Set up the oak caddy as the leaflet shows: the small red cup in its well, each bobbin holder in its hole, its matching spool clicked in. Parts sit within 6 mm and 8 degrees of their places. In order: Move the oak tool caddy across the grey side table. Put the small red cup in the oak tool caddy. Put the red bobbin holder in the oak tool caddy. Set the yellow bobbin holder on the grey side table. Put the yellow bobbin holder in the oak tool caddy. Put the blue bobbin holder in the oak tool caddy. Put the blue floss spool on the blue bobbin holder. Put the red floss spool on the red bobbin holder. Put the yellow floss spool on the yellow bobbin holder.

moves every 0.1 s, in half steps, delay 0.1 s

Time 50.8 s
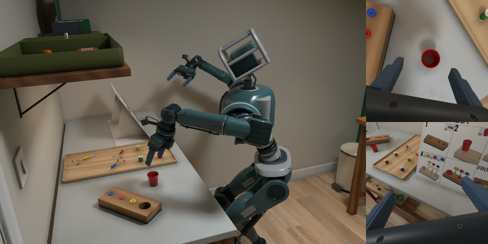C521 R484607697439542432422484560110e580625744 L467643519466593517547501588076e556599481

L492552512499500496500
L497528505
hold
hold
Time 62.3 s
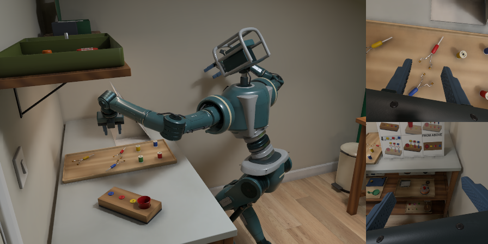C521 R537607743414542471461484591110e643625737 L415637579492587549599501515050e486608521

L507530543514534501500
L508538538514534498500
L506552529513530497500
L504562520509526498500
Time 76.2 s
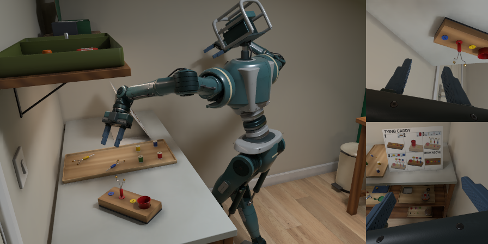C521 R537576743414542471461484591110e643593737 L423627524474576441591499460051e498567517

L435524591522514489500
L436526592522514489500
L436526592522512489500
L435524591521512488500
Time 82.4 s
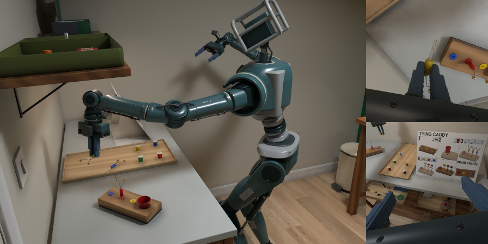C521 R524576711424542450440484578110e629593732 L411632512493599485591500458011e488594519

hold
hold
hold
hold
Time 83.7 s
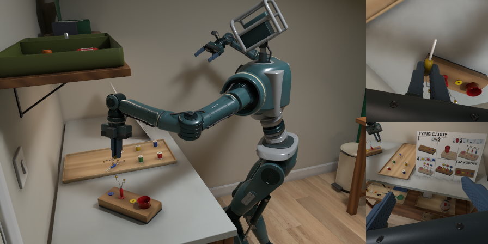C521 R524576711424542450440484578110e629593732 L433639521493598483593501464011e504599499

L598532538501488497500
L599534537501488497500
L599534537502488499500
L597532536502488499500
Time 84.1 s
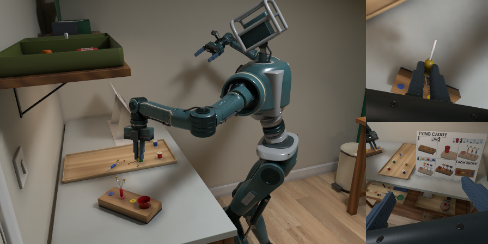C521 R524576711424542450440484578110e629593732 L453646529495598483596500472011e514592490

L594536535
L583536529500494500500
L559536523
L537534513
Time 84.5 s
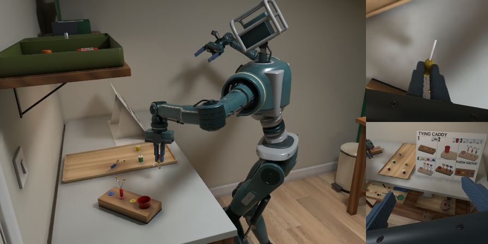C521 R524576711424542450440484578110e629593732 L472653536496598483598500478011e520585487

L517542508
L505550502
L498550501
L499548498
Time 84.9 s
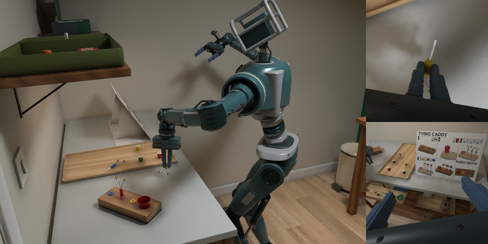C521 R524576711424542450440484578110e629593732 L478662538496598483598500479011e520586487

L500538500
L500530500
L498514501
hold
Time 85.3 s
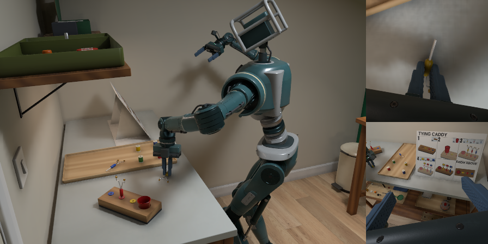C521 R524576711424542450440484578110e629593732 L477670538496598483598500479011e518589488

L500500500
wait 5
L498500501
hold
hold
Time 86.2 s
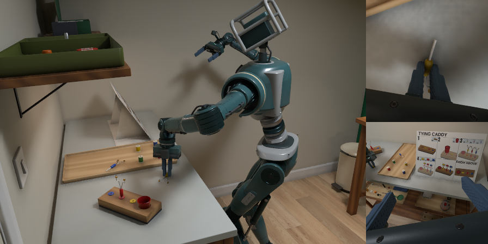C521 R524576711424542450440484578110e629593732 L477671538496598483598500479011e518590488

hold
L500502500500500500519
hold
hold
hold
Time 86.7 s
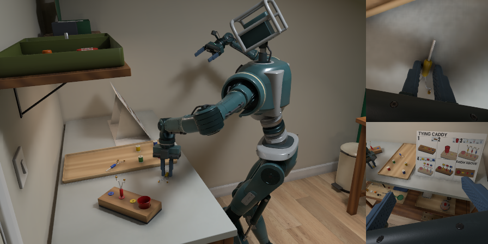C521 R524576711424542450440484578110e629593732 L477671538496598483598500479026e518590488

hold
hold
L500490500502500499500
L500474500504500498500
L500468500510500498500
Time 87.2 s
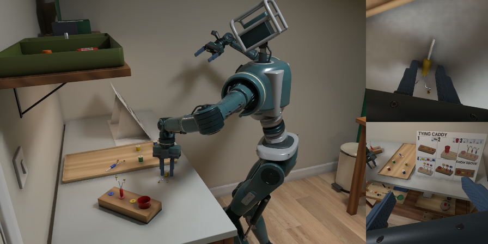C521 R524576711424542450440484578110e629593732 L477670538496599484598500479030e518590488

L501476497522500494500
L501484497531500494500
L498486496534500493500
L498486496536500492520
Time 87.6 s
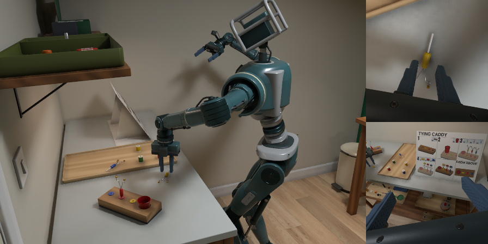C521 R524576711424542450440484578110e629593732 L478665537500600500598500479030e523582486

L498488496536500492500
L497488495535500494500
L499488494534500493500
L498488492536502492500
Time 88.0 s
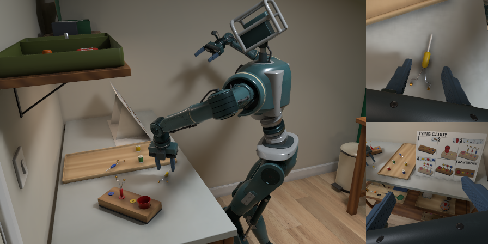C521 R524576711424542450440484578110e629593732 L477662537505597525598500479050e528576484

L498490492536502492500
L498490492534500493500
L499490494534500493500
L499490494529500495500
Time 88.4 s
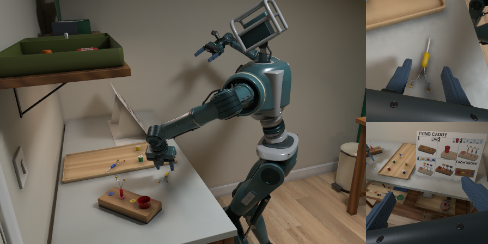C521 R524576711424542450440484578110e629593732 L477660535511587549598500479050e531575483

L499490494522500496500
L499492494512500497500
hold
L500500500502500499500
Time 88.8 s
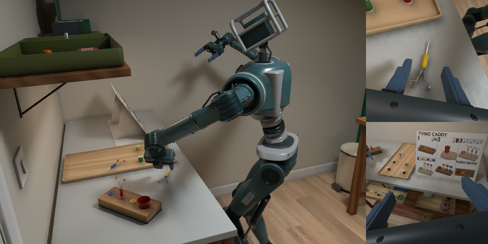C521 R524576711424542450440484578110e629593732 L476658533513579560598500479050e532576483

hold
hold
hold
L502516519500502500476
L505532533
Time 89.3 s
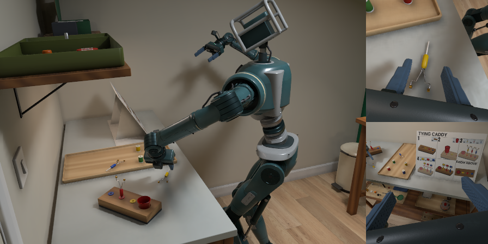C521 R524576711424542450440484578110e629593732 L476658533513579561598500479050e532577483

L505544533
L502546523
L501540511
L501528502
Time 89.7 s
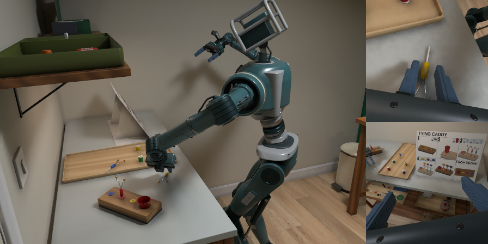C521 R524576711424542450440484578110e629593732 L477666540514578560598500478026e527580484

L500514500
hold
hold
L500500500498500501474
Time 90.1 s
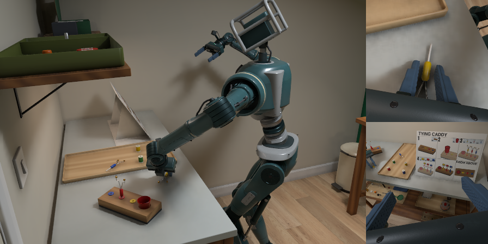C521 R524576711424542450440484578110e629593732 L477670540514578560598500478026e526582484

hold
L500500500500500500500
hold
L500498500
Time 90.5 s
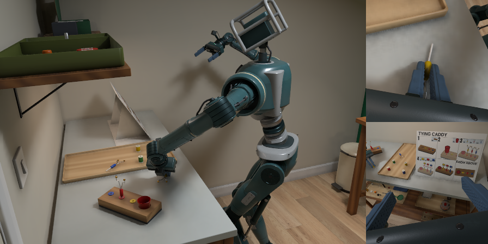C521 R524576711424542450440484578110e629593732 L477670540514579560598500478010e526582484

L498490501
L498478501
L500462500
L502454499
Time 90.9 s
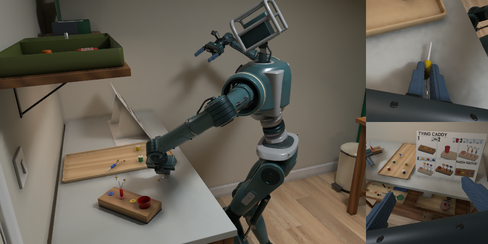C521 R524576711424542450440484578110e629593732 L477667540514579560598500478011e527581484

L502458499e517492494
L500468500
L500484500
L500496500
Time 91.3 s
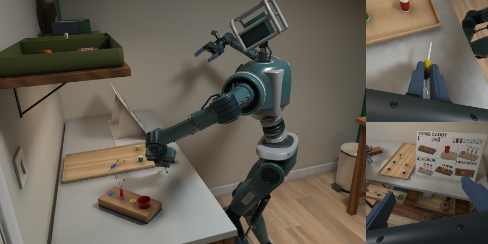C521 R524576711424542450440484578110e629593732 L477659540513579560598500478011e530579483

hold
hold
L499478498
L497454495498500501500
L494438483488504503500
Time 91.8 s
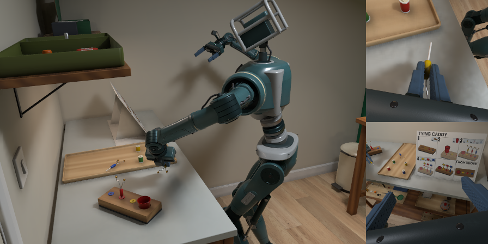C521 R524576711424542450440484578110e629593732 L477657540514579560598500478011e531578483

L492440473476508505500
L489454468469510508500
L489470468467510509500
L488482466465510510500
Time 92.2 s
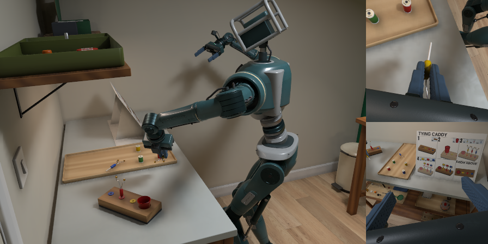C521 R524576711424542450440484578110e629593732 L475646535513587547596500473011e535574482

L485488463465512510500
L486492462466512512500
L486494460466512512500
L486494460465510514500
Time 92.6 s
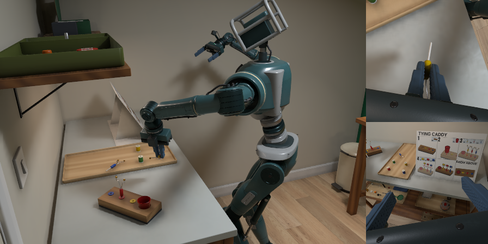C521 R524576711424542450440484578110e629593732 L472643527509597523594500465011e534572483

L486496460465512514500
L486496460465512514500
L486496462467512515500
L486496460467510515500
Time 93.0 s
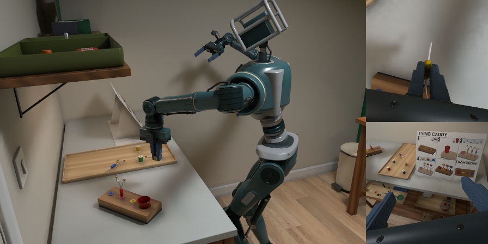C521 R524576711424542450440484578110e629593732 L469642519499600498590500457011e534570483

L486498460467510518500
L486498462467510518500
L486498462468512517500
L486498460469512519500
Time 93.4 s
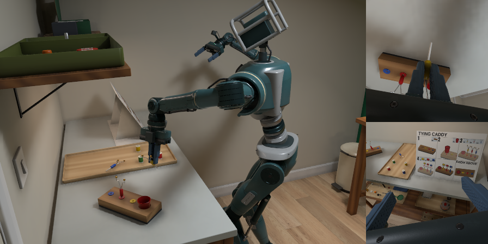C521 R524576711424542450440484578110e629593732 L466641511486596475587500450011e534567484

L486500460467512520500
L486500460470512521500
L485504463470512521500
L482504462471510523500
